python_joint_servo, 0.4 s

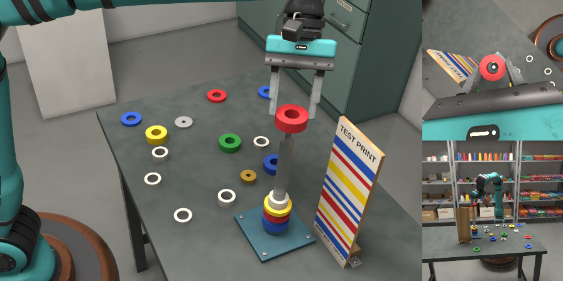R joints 28 5 83 -26 97 -80, 569 -384 324, -29 -34 -89, -77 64 0, 55. Camera 119 -851 812, 39 64 -66, 85 -52 1
arm.servo_j([0.493, 0.092, 1.452, -0.455, 1.686, -1.397])
arm.gripper.move(0.055)

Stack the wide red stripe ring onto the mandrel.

arm.servo_j([0.494, 0.088, 1.497, -0.454, 1.649, -1.380])
arm.gripper.move(0.045)
